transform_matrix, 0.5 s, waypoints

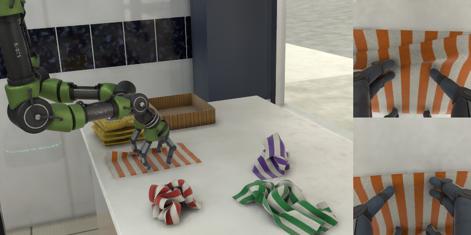R 490 -81 24, -1 5 -100, -100 -7 0, 60, tips 0 -40 146, 12 38 147, -12 38 146. L 488 44 23, -1 -5 -100, 100 -4 -1, 60, tips 0 40 146, 12 -38 146, -12 -38 146. Base. Camera 143 -1486 644, 28 91 -30, 95 -30 -5
right matrix: 0.068 -0.998 -0.008 0.490 -0.996 -0.069 0.053 -0.081 -0.054 0.004 -0.999 0.024; gripper: 0.060; thumb: 0.000 -0.040 0.146; index: 0.012 0.038 0.147; middle: -0.012 0.038 0.146
left matrix: 0.041 0.999 -0.011 0.488 0.998 -0.041 -0.049 0.044 -0.049 -0.009 -0.999 0.023; gripper: 0.060; thumb: 0.000 0.040 0.146; index: 0.012 -0.038 0.146; middle: -0.012 -0.038 0.146
base: 0.000 0.000 0.000

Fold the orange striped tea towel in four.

right matrix: 0.069 -0.998 -0.007 0.490 -0.996 -0.069 0.054 -0.081 -0.055 0.003 -0.999 0.020; gripper: 0.061; middle: -0.012 0.038 0.147
left matrix: 0.040 0.999 -0.010 0.488 0.998 -0.041 -0.050 0.044 -0.051 -0.008 -0.999 0.019; gripper: 0.061; thumb: 0.000 0.039 0.146
base: 0.001 0.000 0.000
